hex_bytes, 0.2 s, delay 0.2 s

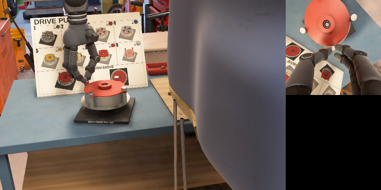R -205 414 1069, 1 100 0, -70 1 -71, 5, tips 0 -15 177, 15 13 178, -15 12 178. Camera 534, -1 42 91, 100 2 0

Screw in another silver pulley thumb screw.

80481F8037F6810313F75800800800800800800800800800
